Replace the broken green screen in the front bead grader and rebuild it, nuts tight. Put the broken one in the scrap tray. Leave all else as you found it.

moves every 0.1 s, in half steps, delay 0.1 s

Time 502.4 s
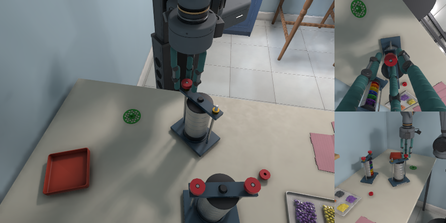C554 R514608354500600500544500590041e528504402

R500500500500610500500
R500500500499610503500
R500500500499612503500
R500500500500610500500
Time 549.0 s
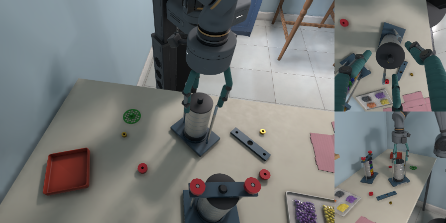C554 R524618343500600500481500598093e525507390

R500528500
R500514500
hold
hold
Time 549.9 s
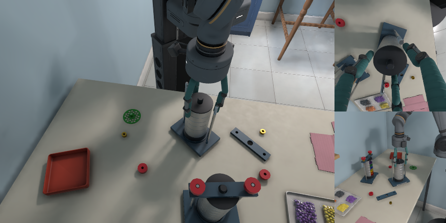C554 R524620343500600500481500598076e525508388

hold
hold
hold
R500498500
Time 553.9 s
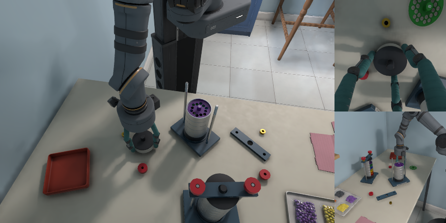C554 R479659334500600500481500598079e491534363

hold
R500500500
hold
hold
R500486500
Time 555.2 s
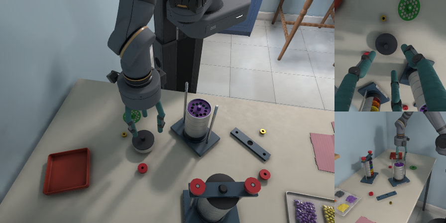C554 R489627337499600499481501598062e504514380

R577416515502500499482
R581418515
R584422516502500499482
R581436515
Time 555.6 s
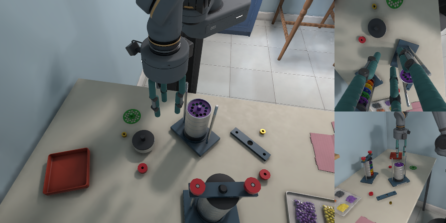C554 R506609340499600499481501598036e516507392

R577452515502500499494
R565476513
R551502510
R536528505
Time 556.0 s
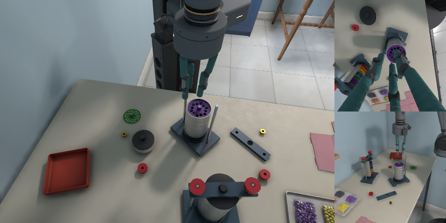C554 R520603343499600499481501598030e523505397

R522544502
R512544502
R504532500
R500516500
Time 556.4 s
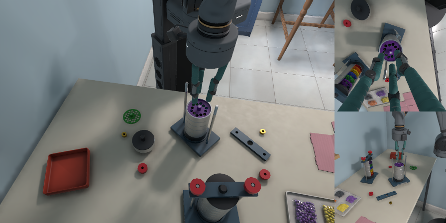C554 R524611343499600500481500598030e525506393

hold
hold
hold
R500500500500500500540
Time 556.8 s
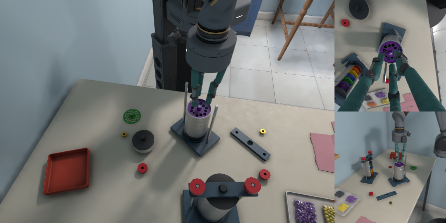C554 R523613343500600500481500598030e525506393

R500502500502500499540
R501510502502498499540
R501522502500498500540
R501534502500500500540
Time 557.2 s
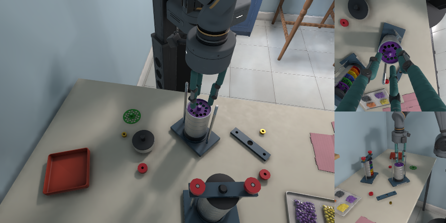C554 R524616344500600500481500598054e524507391

R500542500500500500540
R500540500500500500533
R500532500
R501524502
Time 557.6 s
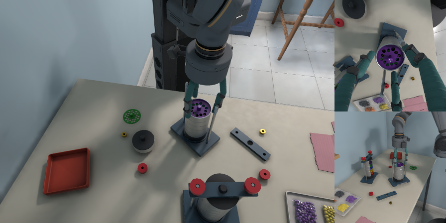C554 R524624344500600501481499598090e524508386

R500518500
R500512500
hold
hold
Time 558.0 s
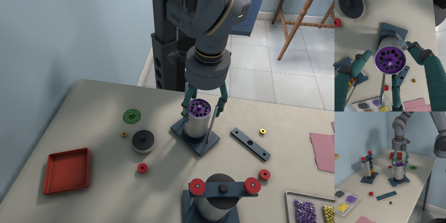C554 R524626344500600500481500598092e524509384

R500498500499500498472
hold
R500500500500500500500
hold
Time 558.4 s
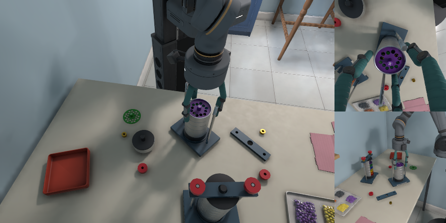C554 R523626344500600500481500598077e524509384

hold
hold
hold
hold
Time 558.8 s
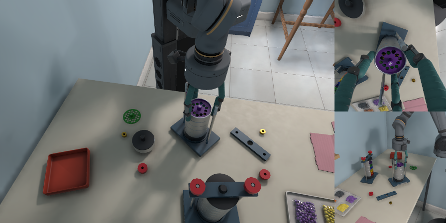C554 R524626344500600500481500598074e524509384

R500498500
R500490500
R500480500
R500472500
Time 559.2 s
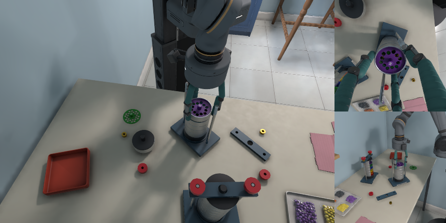C554 R524624344500600500481500598074e524508386

R500464500
R499450498
R500438500
R498432501
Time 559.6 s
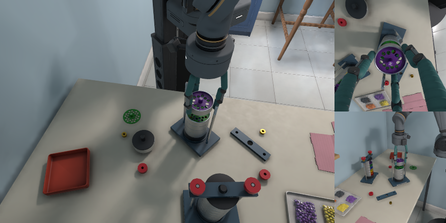C554 R524611344500600500481500598074e524506393

R500436500
R500452500
R500468500
R500484500
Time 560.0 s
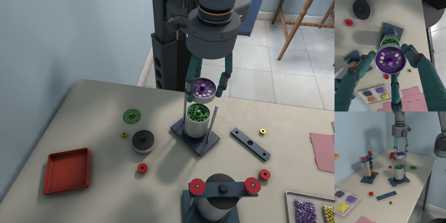C554 R524602344500600500481500598074e524505398

hold
hold
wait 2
R495492498
R485486495
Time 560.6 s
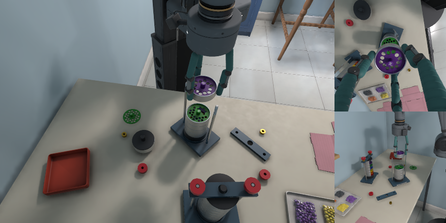C554 R524602344500600500481500598074e524505398

R466492490
R448506484
R433524477
R421540473
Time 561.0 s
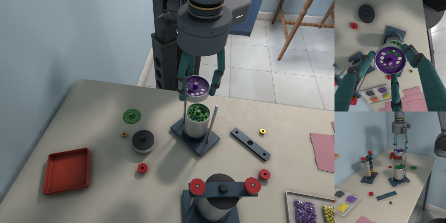C554 R515601341501600500480500598074e519506394

R411554470
R406562468
R407568470
R407572470
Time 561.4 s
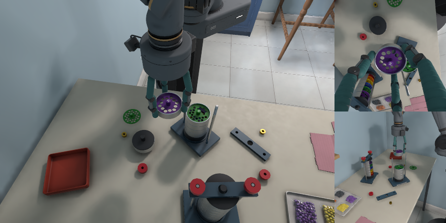C554 R496614334501600501481499598074e507512382

R409572471
R411572470
R410574469
R411576470
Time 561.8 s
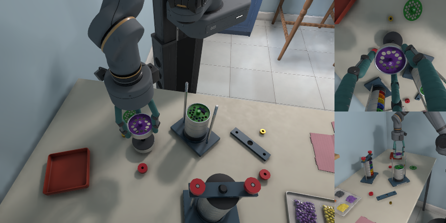C554 R476630328501600501481499598074e493524371

R416576473
R423576474
R443572480
R460564486
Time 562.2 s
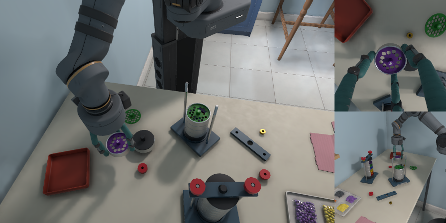C554 R457649322501600501481499598074e480541364

R481550490
R493538494
R499526498
R500518500
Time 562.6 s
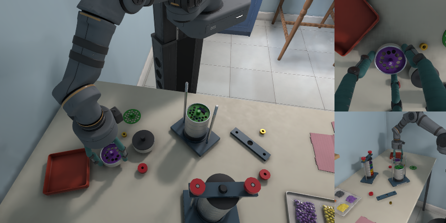C554 R455657321500600500481500598074e478548361

R502510499
R502506499500500500516
hold
hold
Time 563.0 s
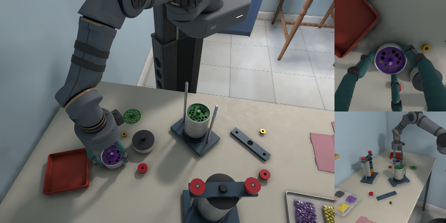C554 R455659321500600500481500598082e478549361

R500498500
hold
hold
hold
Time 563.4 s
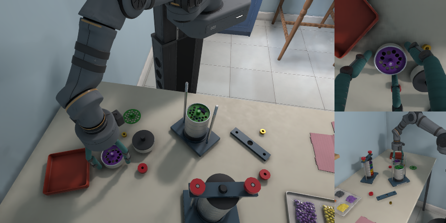C554 R455659321500600500481500598090e478548361

R500484500
R500468500
R503458501
R508454503500500500497
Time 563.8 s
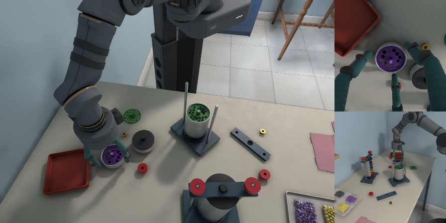C554 R455655321500600500481500598090e479545362

R527454509
R550452517500500500488
R573444521
R586436527502500499483
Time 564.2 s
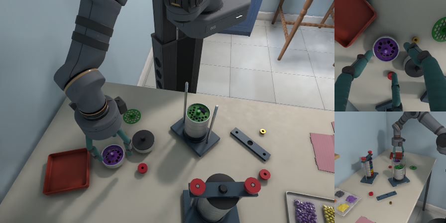C554 R465642324500600499481501598078e486532367

R591432529
R592430531502500499482
R594430532
R594430532502500499485
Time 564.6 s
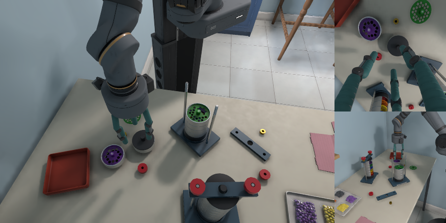C554 R482629330499600499481501598057e501517376

R594432532
R597434533504500499482
R599442532
R598450530502500499491
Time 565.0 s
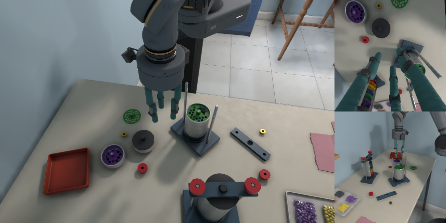C554 R503614337499600499481501598035e515508388

R587472526
R573494523
R553522516
R533542508
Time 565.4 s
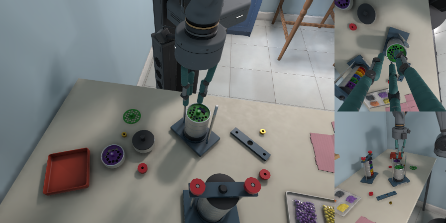C554 R521611343499600499480501598030e524506394

R517542504
R505532502
R501518502
hold
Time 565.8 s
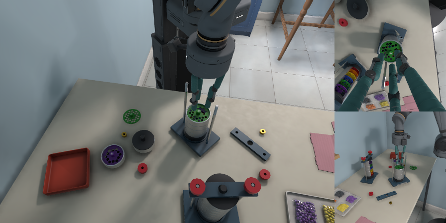C554 R524618344499600500480500598030e525507390

hold
hold
R499512498
R499524498
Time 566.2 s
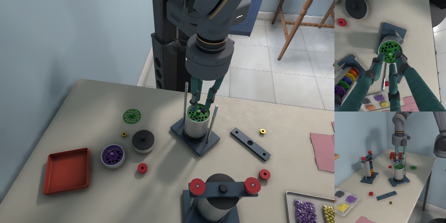C554 R523620343500600500481500598030e525507389

R500530500502500499500
R501532502
R500528500
R500522500
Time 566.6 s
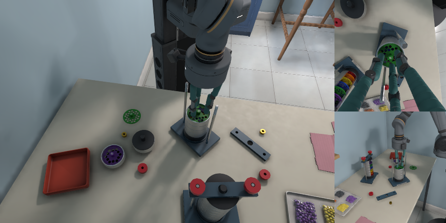C554 R523627343500600500480500598030e524509384

R500512500
hold
hold
R500498500499500498476
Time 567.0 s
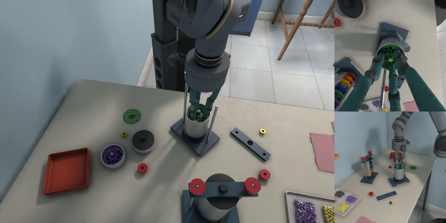C554 R523628343500600500481500598030e524510383

R500500500
R498500501500500500500
hold
hold
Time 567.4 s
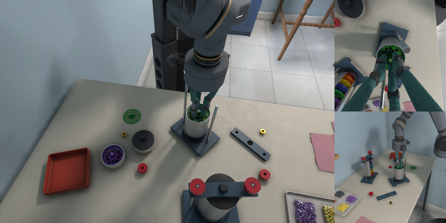C554 R523627344500600500481500598013e524510383

hold
hold
hold
hold
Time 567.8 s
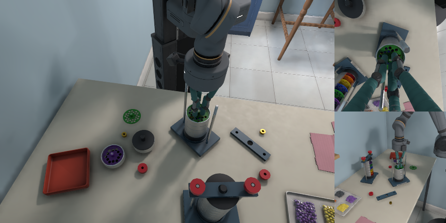C554 R523627343500600500481500598011e524510383

hold
R500488500
R500474500
R497468499
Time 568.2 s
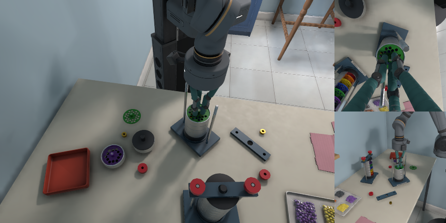C554 R523624343500600500481500598011e524509385

R490468497
R468476491
R445486485
R418498478
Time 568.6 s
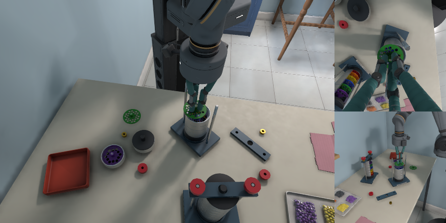C554 R517619342500600500481500598011e521508387

R398506471
R389516468
R384522468
R384524466
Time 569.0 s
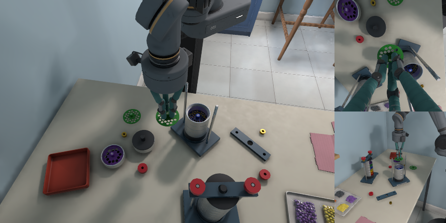C554 R494622335501600501480499598011e507513380

R384526468
R384528468
R386530467
R386532467
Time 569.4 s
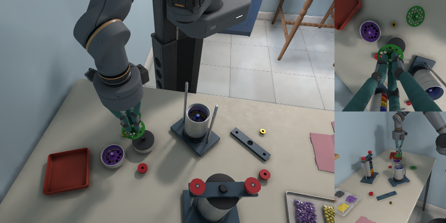C554 R465629327501600501480499598011e490524373

R386532467
R385532466
R385534465497500503500
R387536465488500509500
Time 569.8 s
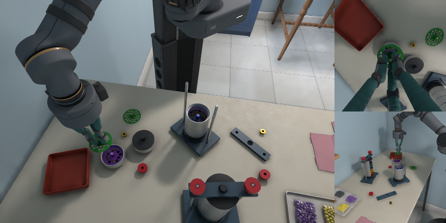C554 R441637320500600500480500598011e474542367

R390538466481500516500
R407538470479500517500
R427536473481500516500
R456534481487500511500
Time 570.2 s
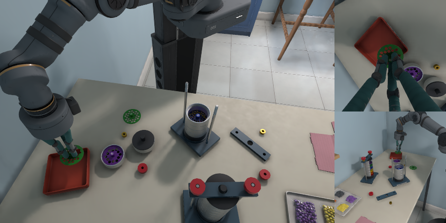C554 R422645315490599487480511597011e465553368

R481528490494502507500
R496516495
R500504496498500501500
hold
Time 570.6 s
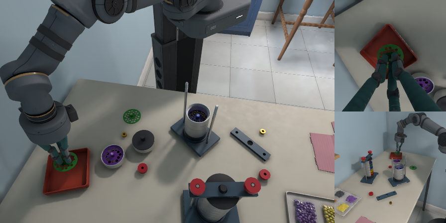C554 R421648314488598485480512597011e465555368

hold
R506512500
R511526500
R508534499
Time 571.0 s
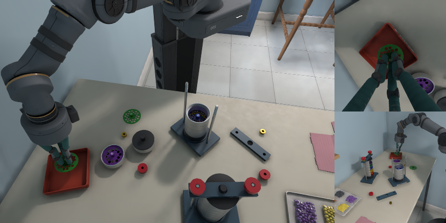C554 R422651314488598485480512597011e465555367

R502536499
R500530500
R499520498
R502510499
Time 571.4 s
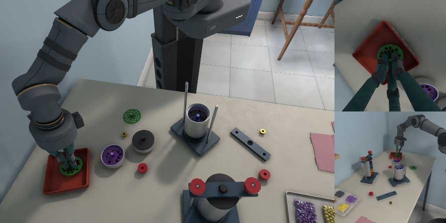C554 R422657314488598485480512597011e464559366

R502502499500500500517
hold
hold
hold
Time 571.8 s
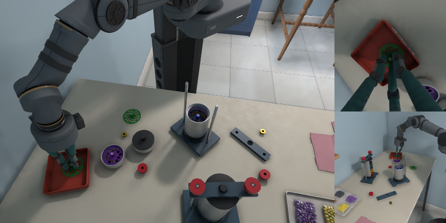C554 R422657314488598485480512597025e464559366

hold
hold
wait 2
R500486500
R501472502
